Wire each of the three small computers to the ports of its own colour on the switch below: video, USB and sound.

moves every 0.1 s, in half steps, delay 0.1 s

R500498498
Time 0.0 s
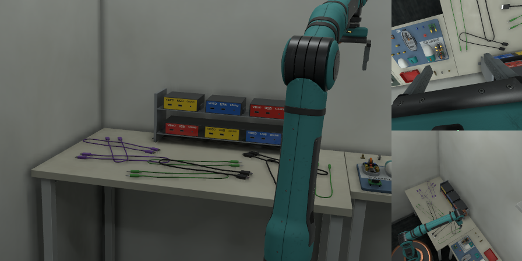C515 R622551658500600500402500521110

E490505
E465518
E432534
E405547
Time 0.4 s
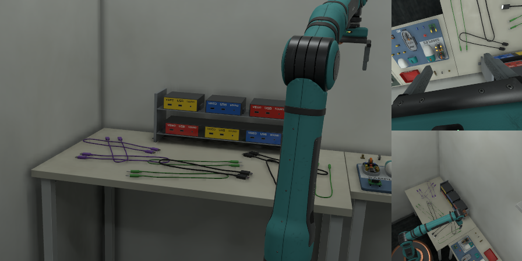C515 R622551658500600500402500521110

E395552
E406547
E435533
hold
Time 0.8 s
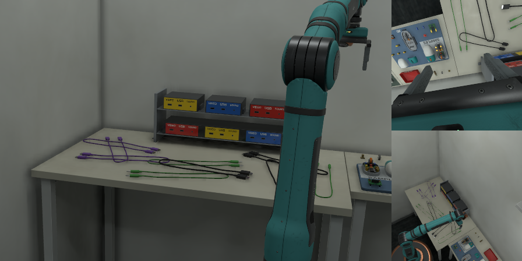C515 R622551658500600500402500521110

hold
hold
hold
hold
hold
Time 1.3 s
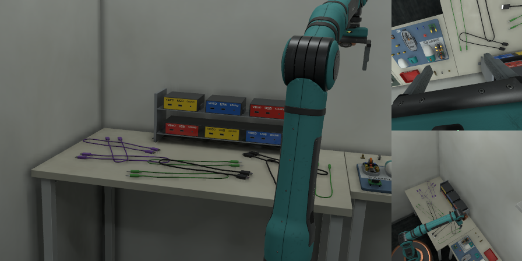C515 R622551658500600500402500521110

R498498500510500498460
R498496502520500496460
R499496506535500492460
R500494508547500490460
R501494512559500487460
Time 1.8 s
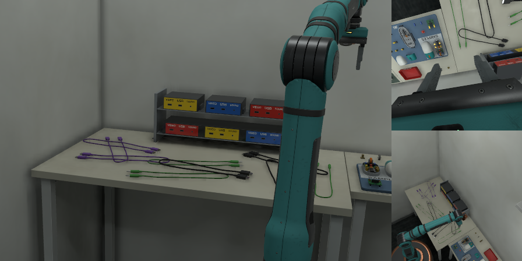C515 R622551658502600508402500521064

R501492514565500486477
R503490514566500486500
R503490512563500487500
R502490508551502489500
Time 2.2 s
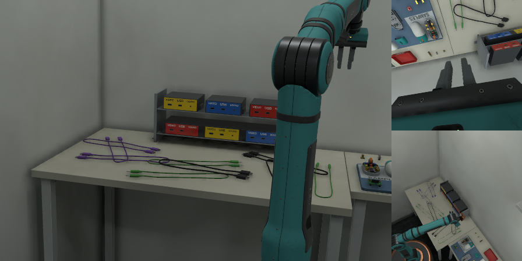C515 R623550661508592538402500521020

R501492504539502490500
hold
hold
R500496500506500499500
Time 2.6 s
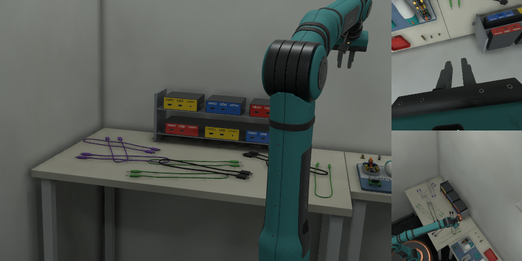C515 R623549662513580558402500522020

hold
hold
hold
R500498498
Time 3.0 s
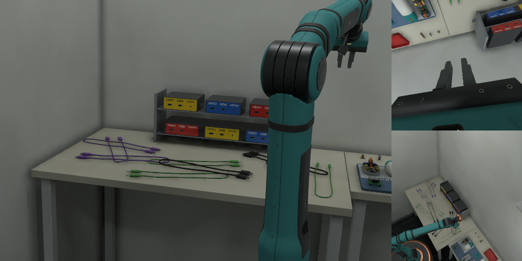C515 R623549662513579560402500522020

hold
hold
R497498497
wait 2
R479498490
R458498485
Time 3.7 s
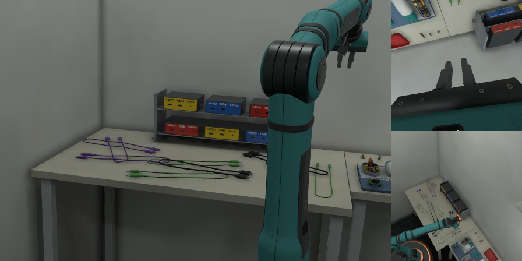C515 R623549662513579560402500522020

R422500472
R391500462
R367502454
R351504449
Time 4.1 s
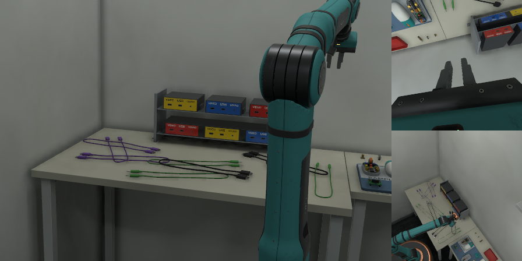C515 R611550658514579560402500522020

R347504448
R345504447
R345504447
R345504447
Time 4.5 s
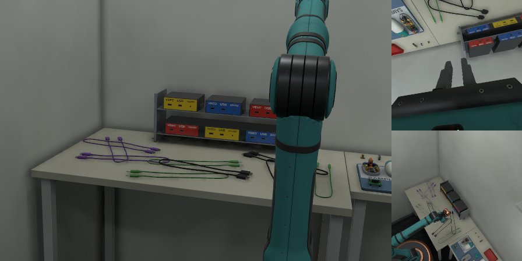C515 R587550650514578560402501522020

R347504448
R351506449
R355504449
R360504452
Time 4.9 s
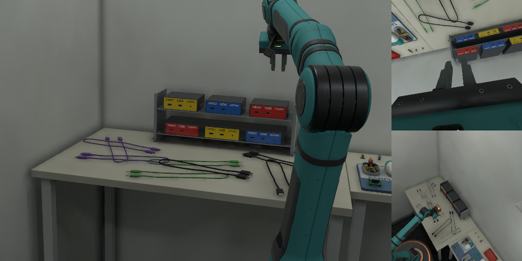C515 R564552643514578560402501522020

R362504451498500502500
R362504453
R362504453
R360506454
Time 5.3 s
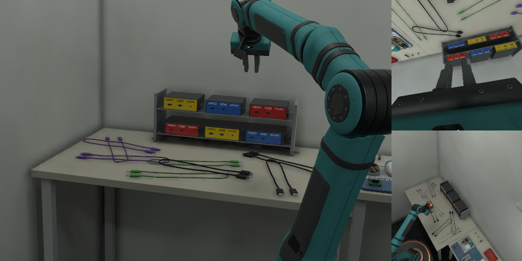C515 R543552635514579560403500522020

R358506452500500500500
R353506451
R351504450
R353504452
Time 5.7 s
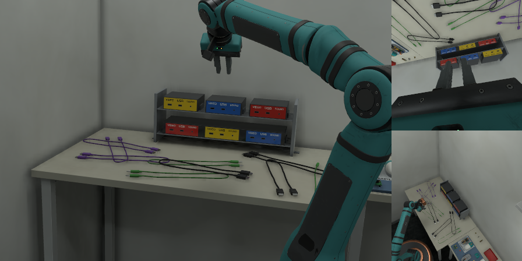C515 R521553628514578561403501522020

R362504454
R386504461
R413504469498502502500
R446502480
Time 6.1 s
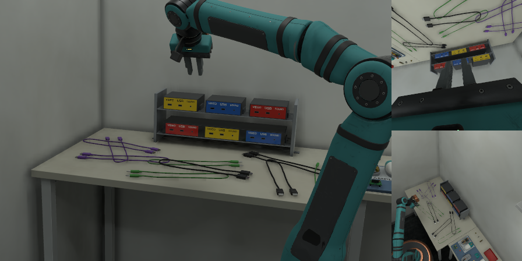C515 R501554622514578561403501522020

hold
R488498495
hold
hold
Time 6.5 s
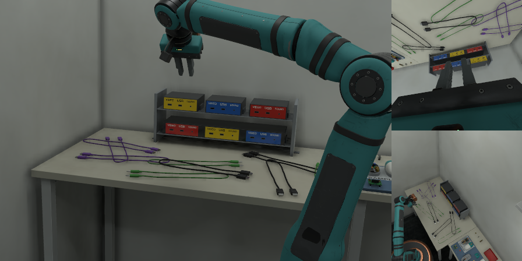C515 R496554620514579560403500523020

hold
R513510511501494498510
R527524528501488498500
R552546554503478497500
R569564575505472497500
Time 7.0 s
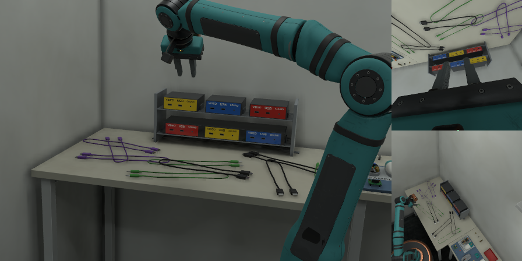C515 R497556622513578561402500521030

R583578588508466497500
R591584596508464497500
R594586597510464497500
R593586600510464498500
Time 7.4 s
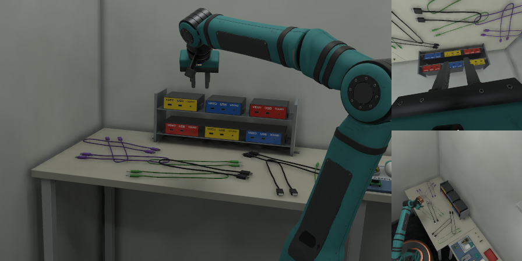C515 R508567635504577564400502505030

R594586600510462498500
R595586601510462497500
R596588600510462497500
R599590603511462498500
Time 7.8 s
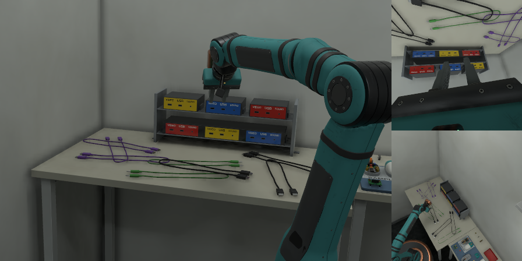C515 R522580650492574566401503484030

R599590603511462498500
R598588603511464499500
R599588602511464499500
R598588602511462500500
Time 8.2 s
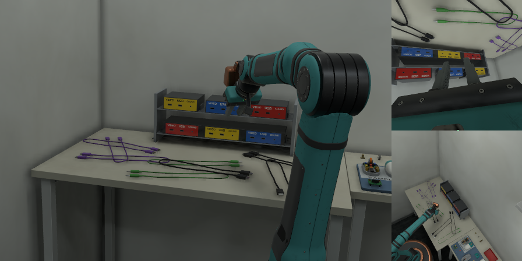C515 R537595666478572566407505464030

R599588603511462500500
R598588603513460502500
R595586600511462501500
R593584595511462502500
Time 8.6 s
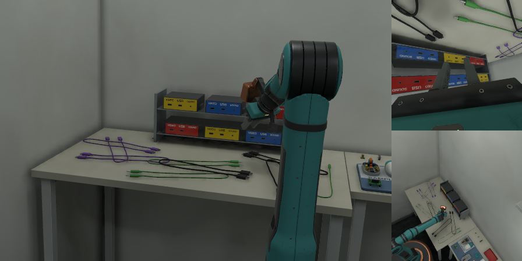C515 R552609682464568564416506446030

R579572582509468501500
R561556561507476501500
R540534540504484501500
R521516519
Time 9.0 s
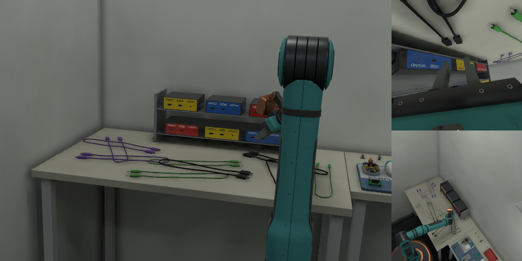C515 R565621696452565559427508432030

hold
hold
hold
R500502500501498499495
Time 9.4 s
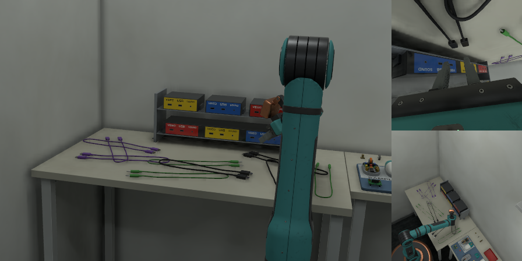C515 R568624699450564558430508429030

R499516510501492499500
R497532520501486499500
R494548531500482497500
R489554535502482496500
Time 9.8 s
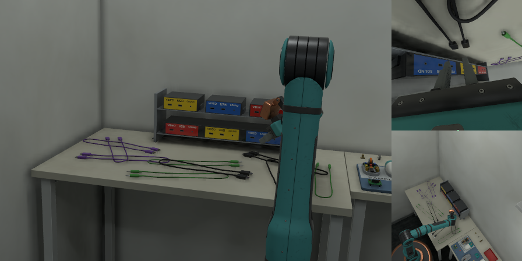C515 R568626700448564557432509427025

R483550532500486497500
R481540527
R478532523
R478526520502498499500
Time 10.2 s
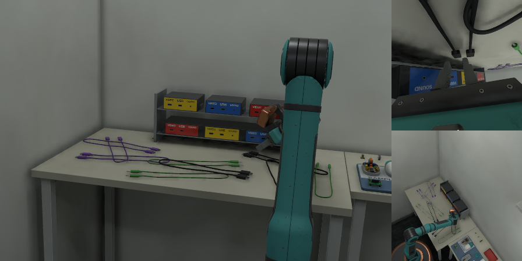C515 R565634705445565552438510422025

R478524520
R480520516
R486514511500500500500
R492508506
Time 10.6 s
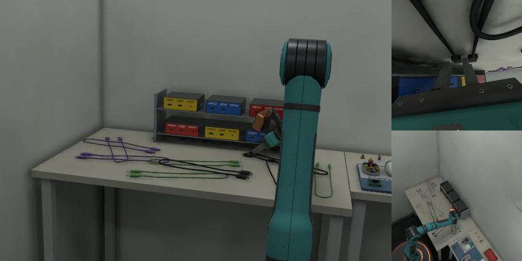C515 R562638709445565552439511422025

hold
hold
R499498498500500500475
hold
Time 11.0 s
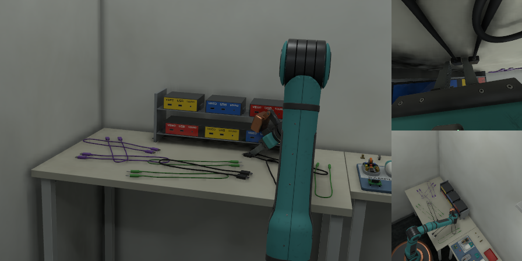C515 R561640710445565552439511422025

hold
hold
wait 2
R507478492
R509456483
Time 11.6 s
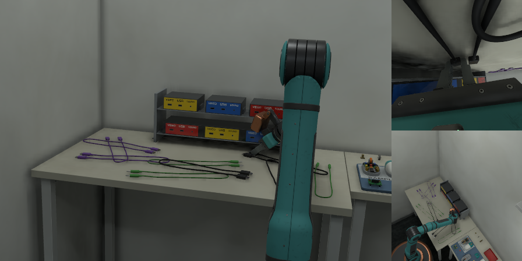C515 R561639710445565552439511422018

R506420465
R501400449500504500500
R508400433500520500500
R525420425500538503500
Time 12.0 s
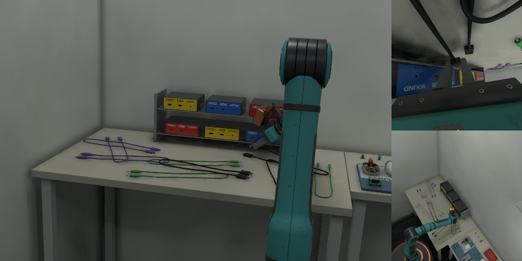C515 R562630706445565552439511422018

R547454428498558504500
R562482440498570504500
R573500451497576506500
R577508456499578504500
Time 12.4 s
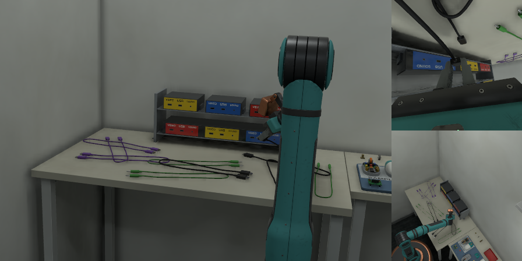C515 R567621695458565564421509439018

R576510457500576504500
R571512459500572504500
R564510464501564504500
R553506470501554502500
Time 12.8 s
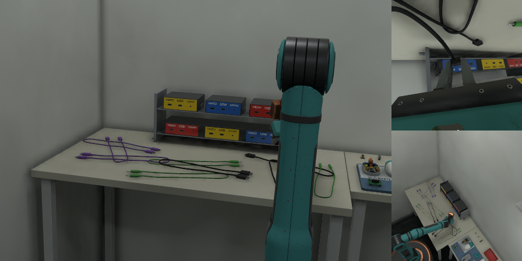C515 R579623689485565575403505476018

R547506473500546502500
R542504476500542502500
R541504475500540502500
R539504477502538502500
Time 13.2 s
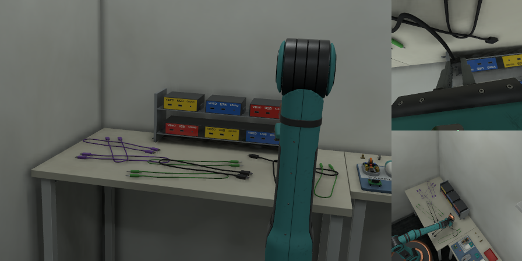C515 R587624684504565576400504502018

R538504479502538502500
R538504481502536502500
R545506488502538502500
R561510508503542503500
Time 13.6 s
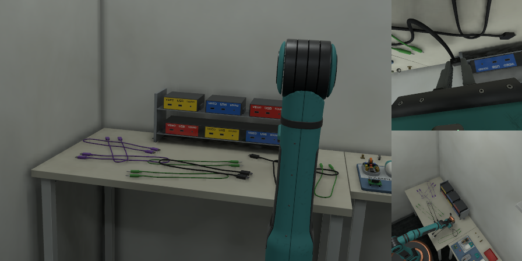C515 R593626681518565574403502523018

R578516532503544503500
R583520563503536501500
R578520585502524499500
R570520597
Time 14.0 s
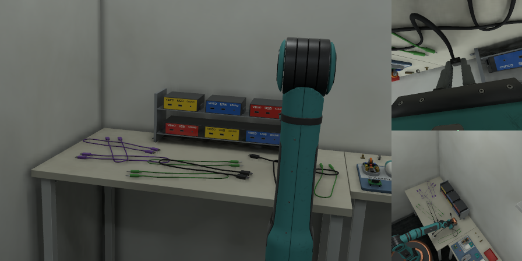C515 R603628685533565569410500543018

R564520604
R563520607
R562520607
R560520606
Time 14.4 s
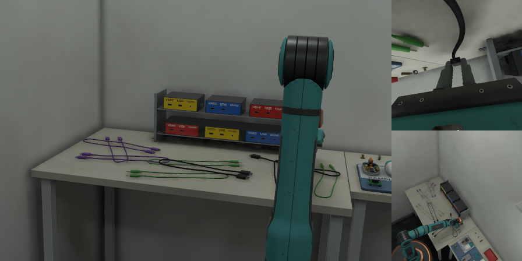C515 R614632700536564567412500548018

R557522601
R544528578
R528534551
R513526525
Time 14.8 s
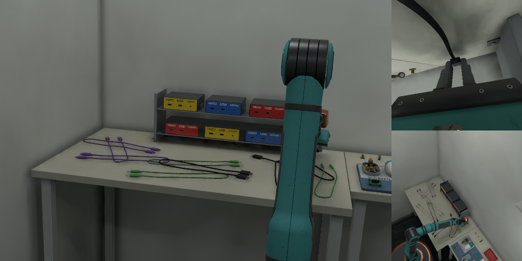C515 R623636717537565567412500548018

R505516509501500502511
hold
R500500500500500500500
hold
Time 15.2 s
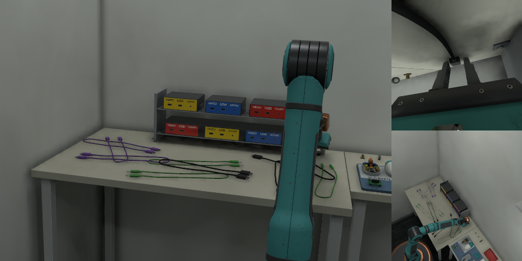C515 R624640720536564567412500547029

hold
hold
hold
R499474498
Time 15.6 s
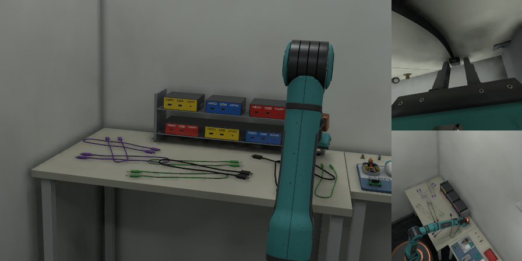C515 R624640720537564567412500548029

R497450495500498500500
R487434484500490500500
R476432472500482500500
R468434465500474500500
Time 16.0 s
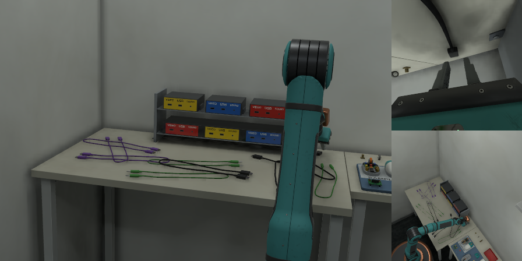C515 R624633719535564568411500545029

R463442460500470500500
R461452458500468500500
R459462458500468500500
R459468457502466499500
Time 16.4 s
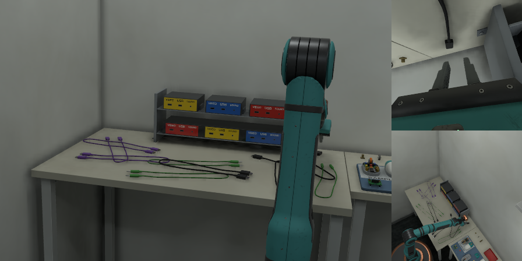C515 R618625713524565572405500531029

R457470457502466499500
R454470450501462502500
R445464444500454502500
R435460436500446502500
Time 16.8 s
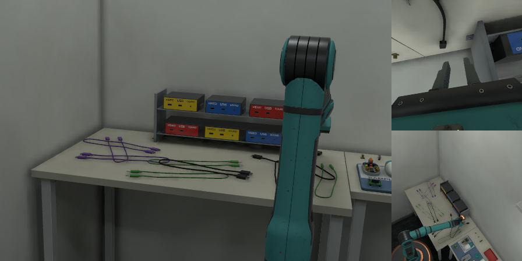C515 R612621706510565576401500513029

R424454429502436500500
R416448424502428500500
R410446425502422500500
R410448428502418500500
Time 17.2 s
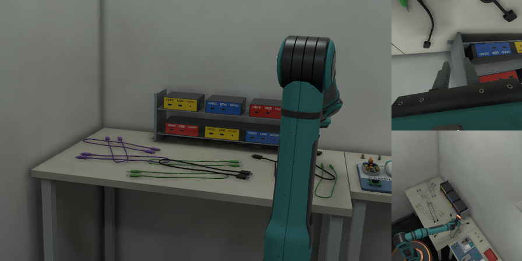C515 R600614695485565575402500480029

R412452434500416500500
R414456440499416502500
R423472458499420502500
R435496479499424502500
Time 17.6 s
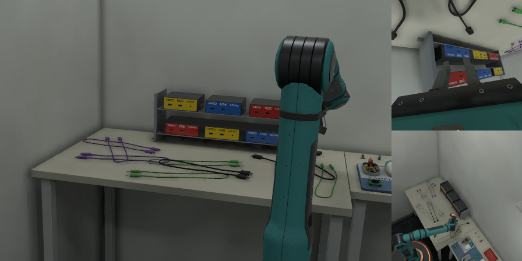C515 R587607685455564562420501441029

R457518506499442502500
R479534524499464501500
R494530524
R499520516
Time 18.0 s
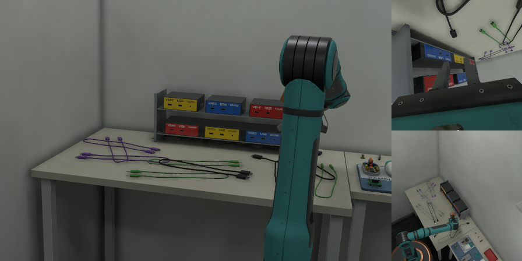C515 R580610686439564546440501420029

hold
hold
hold
R486512508500498500500
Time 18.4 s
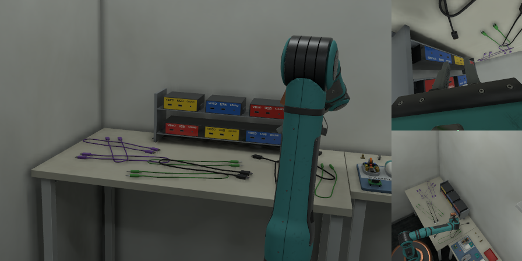C515 R580612688438564545441500419029

R470528519
R449550535
R434568545500498500500
R426578548500496500500
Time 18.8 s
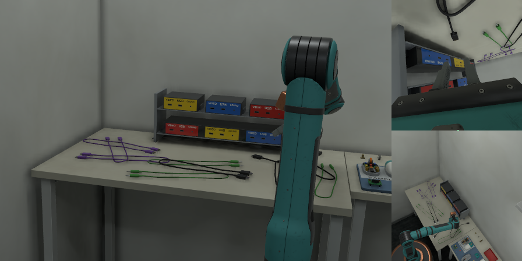C515 R576616691437564544442500418029

R426584548
R440588540
R458588527
R474578515
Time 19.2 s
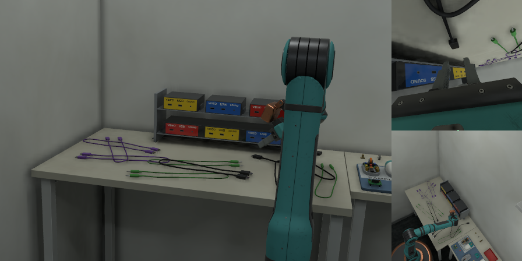C515 R565630698437564543444500417029

R486560507500500500500
R491538504
hold
hold
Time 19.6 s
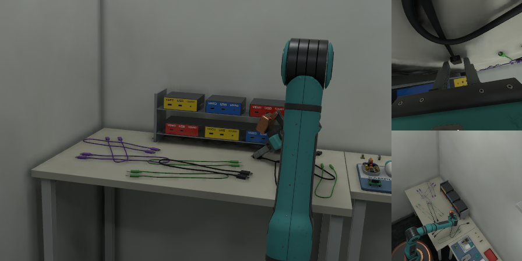C515 R562639700437564543444500417029

hold
hold
R501498497500500500470
hold
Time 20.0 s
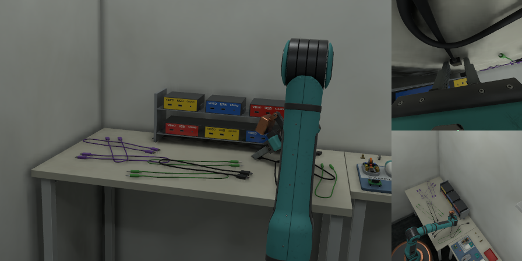C515 R562640700437564543444500417027

hold
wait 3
R500476500
R500454500500506500500
R498430501500524500500
